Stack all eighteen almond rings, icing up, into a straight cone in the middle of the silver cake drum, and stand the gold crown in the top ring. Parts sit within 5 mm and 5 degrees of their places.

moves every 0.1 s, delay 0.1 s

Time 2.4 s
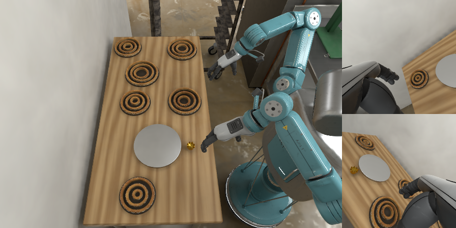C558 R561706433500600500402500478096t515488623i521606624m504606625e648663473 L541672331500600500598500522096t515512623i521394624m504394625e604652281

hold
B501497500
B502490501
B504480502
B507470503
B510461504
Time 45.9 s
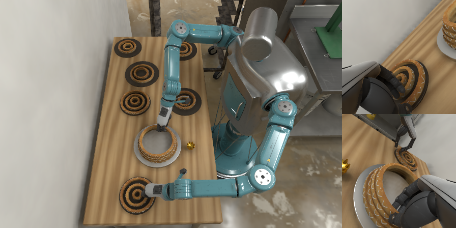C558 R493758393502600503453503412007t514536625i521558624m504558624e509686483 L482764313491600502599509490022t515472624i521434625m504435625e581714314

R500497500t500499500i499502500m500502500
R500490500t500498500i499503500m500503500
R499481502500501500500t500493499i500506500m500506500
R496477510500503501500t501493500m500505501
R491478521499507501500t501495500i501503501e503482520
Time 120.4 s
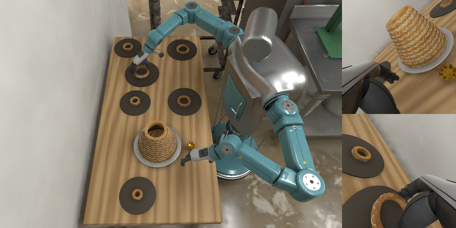C558 R457760490499600500409499459085t515496625i521596627m504595625e531707552 L530751345500600500600500504096t515514622i521395625m504391624e615703305

R512477449e478491477
R512477448e477489474
R513477447e477489471
R513477447e477490467
R513477447e478487463
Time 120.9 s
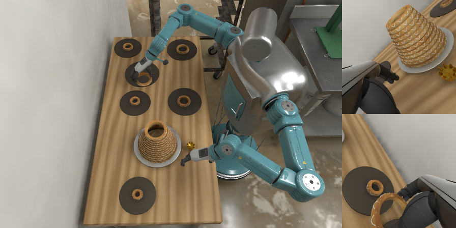C558 R463748463499600500409499459085t515496625i521596627m504595625e520703541 L530751345500600500600500504096t515514622i521395625m504391624e615704305

R513477448
R513477448
R513477448
R513477447t499510501m500494500
R512477447e491483452
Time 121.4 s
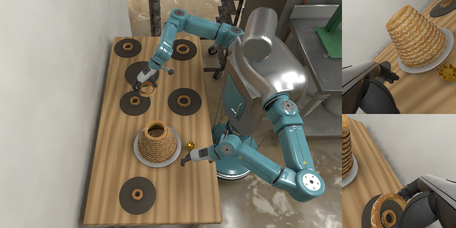C558 R470736436499600500409499459085t515496625i521596627m504595625e510696520 L530751345500600500600500504096t515514622i521395624m504391624e615703305

R513478447499500501500e495482452
R513478448
R513481447
R513485446
R514489444
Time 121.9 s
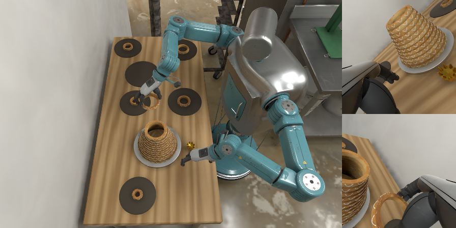C558 R476725408499600500409499459085t515496625i521596627m504595625e507688494 L530751345500600500600500504096t515514622i521395624m504391624e615703305

R514493444e514491445
R513498445
R512501449
R509506462
R506508476
